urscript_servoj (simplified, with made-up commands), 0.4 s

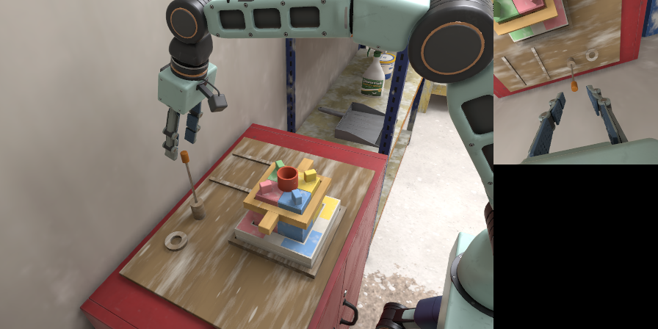R joints -11 26 -4 68 0 67 9, 655 82 242, 33 1 -94, 1 100 1, 53. Torso joints 311. Base. Camera 201 521 669, 43 -64 -64, -86 -50 -9
servoj([-0.1983, 0.4483, -0.0754, 1.1909, -0.0078, 1.1675, 0.1501])
rq_move(157)
set_torso([0.311])
set_base([0.000, 0.000, 0.0000])

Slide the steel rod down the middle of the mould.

servoj([-0.2081, 0.4465, -0.0787, 1.2901, -0.0223, 1.0679, 0.1607])
rq_move(184)
